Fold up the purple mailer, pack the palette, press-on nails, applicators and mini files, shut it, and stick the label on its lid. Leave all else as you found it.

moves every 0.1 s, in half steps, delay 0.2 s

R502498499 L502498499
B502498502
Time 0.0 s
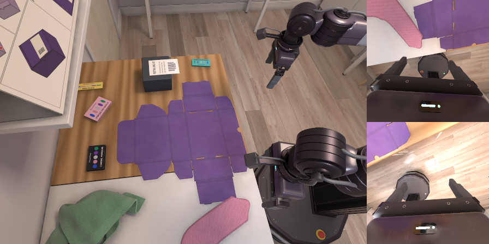C563 R586641372500600500517500599110e673581346 L559632274500600500516500599110e644580240

B508491507
B516482513
B524474519
B531468525
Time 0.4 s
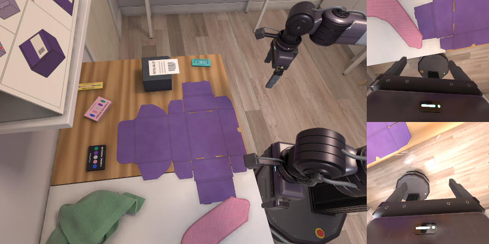C563 R583641372500600500515500599110e671581348 L558632274500600500515500599110e643580241

B537462529
B541458532
B543455535
B544454536
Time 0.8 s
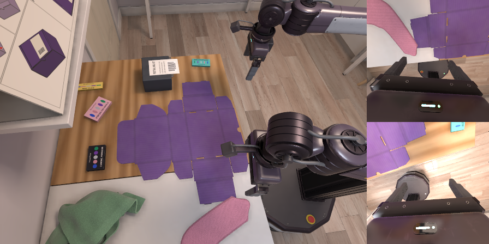C563 R564641382500600500507500600110e655581362 L547632282500600500507500600110e635580254

B544455536
B542457534
B538461531
B533465527
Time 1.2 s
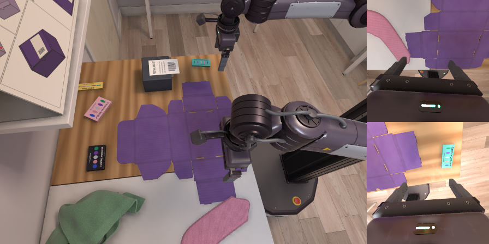C563 R538641391500600500496500600110e631581382 L532632290500600500496500600110e623580272

B527471522
B520478517
B513487511
B505495504
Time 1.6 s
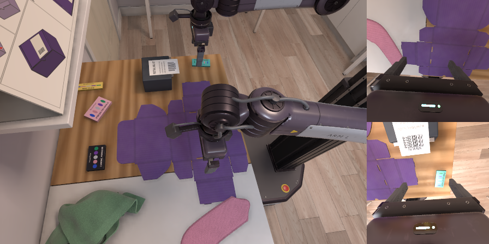C563 R519642396500600500488500599110e611581395 L520632295501600500488500599110e612580284

hold
hold
hold
hold
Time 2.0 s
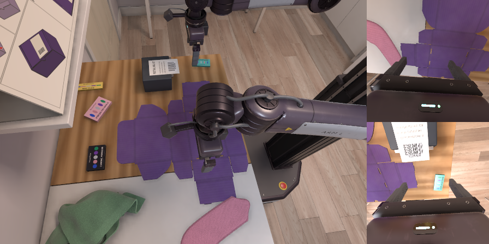C563 R516641396500600500487500599110e607581398 L519632295500600500487500599110e610580287

hold
hold
hold
hold
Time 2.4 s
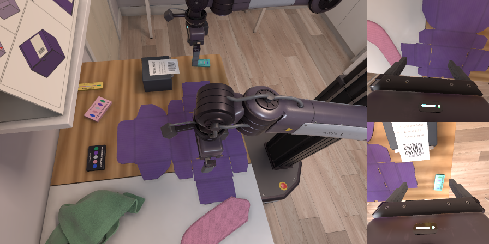C563 R516642396500600500487500599110e607581397 L519632295500600500487500599110e609580287

hold
hold
hold
Re488500502
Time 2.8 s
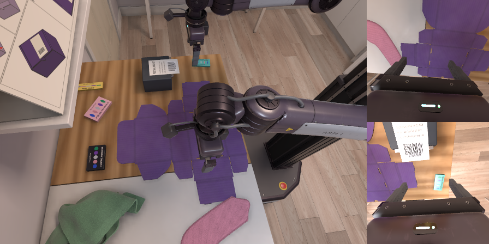C563 R516641396500600500487500599110e607581397 L519632295500600500487500599110e610580287

hold
Re483498507
R504500491498500501460e483496502 L504502498500500500460
R505510459490500499460e480496488 L505512497500500500460
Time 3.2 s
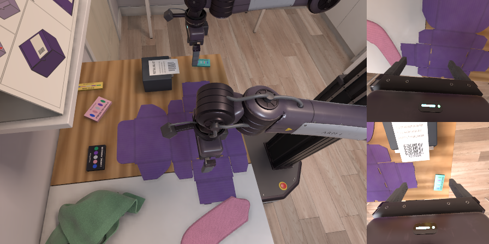C563 R516641396500600500487500599110e606581397 L519632295500600500487500599110e609580287

R504522423483500498460e502496453 L504524495500500500460
R503526410481500499500e483494482 L503528494
R505524409479500500500 L503526494
R513530393474500498460 L504526495500500500460
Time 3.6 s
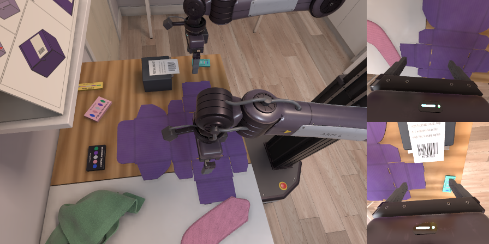C563 R516645386502600493487508599103e605581392 L519635295501600500487500599109e610580287

R518534374469502497460 L503528496500500500460
R514530383472502495460 L502528495500500500460
R506524401478500496460 L502528492501500502460
R503524408479500500462e474494485 L503526494501500502460
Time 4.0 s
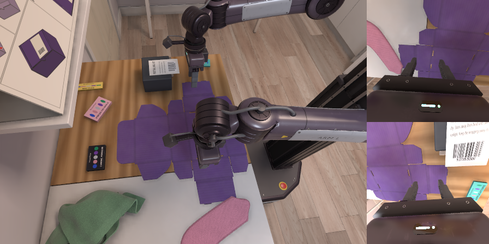C563 R517651366503597478488523597046e602580388 L520642294501600500487500599051e610580287

R503524410479500500500e465494498 L504526495500500500470
R504524414480500497500e461494499 L503526496
R504524414480500497500e459492495 L503528496
R504526411478500498500e456488494 L503528496
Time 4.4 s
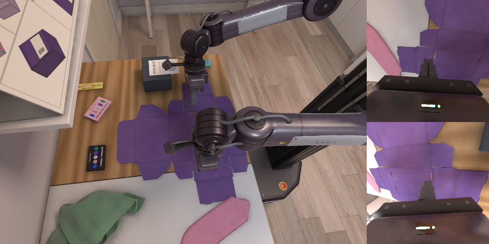C563 R517656345505593463488537592000e596579384 L520648292501600500487500599000e610580287

R503526421481500499500e452486496 L504526495
R503526455e460488501 L503526496
R502528487 L503526496498502501500
R501522502498502501500 L503526496
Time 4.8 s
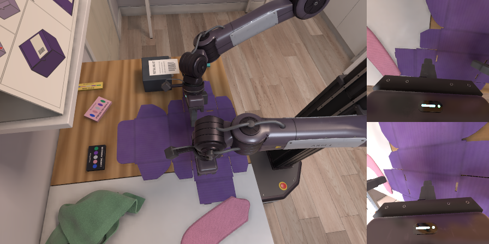C563 R517663327507587451489550586000e587577383 L520655291501600500487500599000e609580287

R502514504 L504526495
R502512504500500500500 L504526495
R506512506 L503524496
R515510519 L501514497
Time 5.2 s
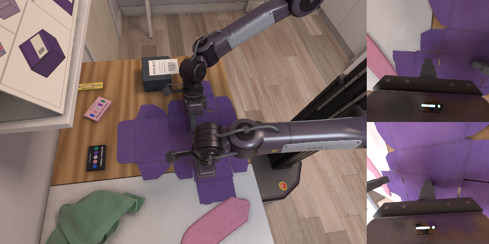C563 R517667327506586450489550586000e584576384 L521661290500600499488501599000e607579286

R527510533 L499504498
R534512543
R538512545
R539512547
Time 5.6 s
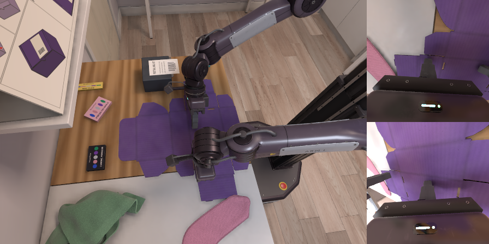C563 R519667330505586449489551585000e586577385 L521664289501600500488500599000e606579286

R536512542
R524518528
R515520515
R512520509
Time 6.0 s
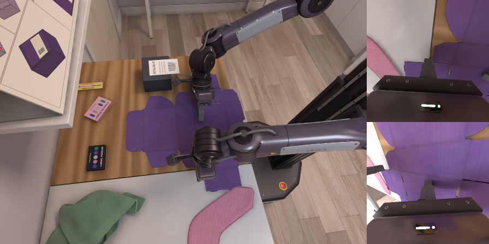C563 R525667337505586449489551585000e594579388 L521664289500600499488501599000e606579286

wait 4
L501498502
hold
hold
L517490459500500500530
L532484417500502500500
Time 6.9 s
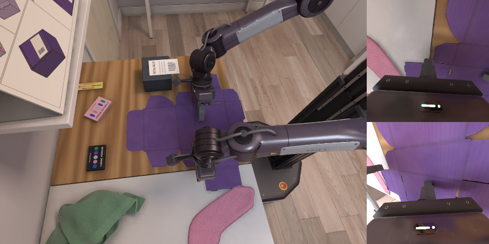C563 R525667337505586449489552585000e593579389 L521664289500600500488501599000e606579286

L545488398
L550496403
L555502409500502500500
L555506420
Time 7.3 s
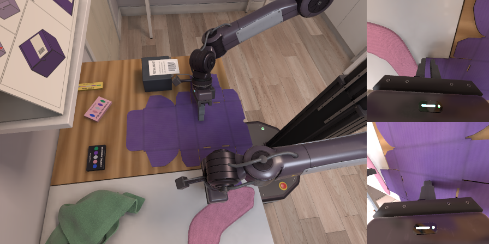C563 R525667337505586449489551585000e593579389 L528661272500600500489500599019e613580283

L535514451
L512522484
L501522502
L499518503
